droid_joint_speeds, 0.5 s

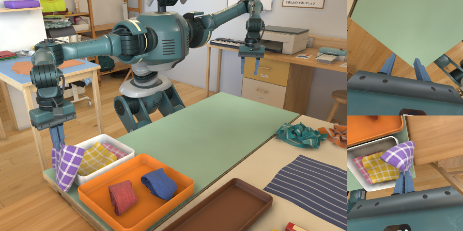R joints 90 102 -88 79 -90 92 -23, 270 -674 127, -1 0 -100, -1 -100 0, 3. L joints 129 51 -126 121 109 -75 0, 377 215 170, -1 0 -100, -87 -49 1, 49. Torso joints 291. Base. Camera 1028 -982 565, -62 66 -42, 73 69 -1

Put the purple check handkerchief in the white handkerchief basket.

[-0.01, 0.09, -0.06, 0.30, -0.04, -0.09, 0.21, 1.00, 0.00, 0.00, 0.00, 0.00, 0.00, 0.00, 0.00, 0.55, 0.000, 0.000, 0.000, 0.000]
